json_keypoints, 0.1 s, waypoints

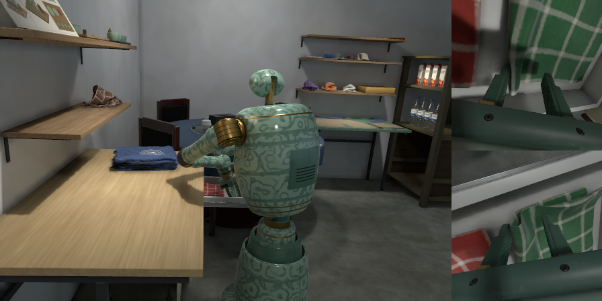R 555 -161 650, -20 -30 -93, -53 -77 36, 44. L 383 -51 649, -21 -31 -93, -51 -77 37, 44. Base. Camera -1012 1104 1397, 77 -59 -26, -60 -80 5
{"right": {"points": [579.5, -124.8, 762.0, 572.1, -136.1, 638.6, 538.2, -185.4, 661.8]}, "left": {"points": [407.7, -13.4, 759.9, 366.5, -75.3, 660.5, 399.2, -26.2, 636.7]}, "base": [0.0, 0.0, 0.000]}

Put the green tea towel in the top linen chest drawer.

{"right": {"points": [576.1, -128.4, 763.9, 569.2, -139.0, 640.4, 535.3, -188.4, 663.1]}, "left": {"points": [405.2, -15.4, 761.7, 364.8, -77.0, 661.9, 397.7, -28.0, 638.5]}, "base": [-0.4, -0.2, 0.000]}
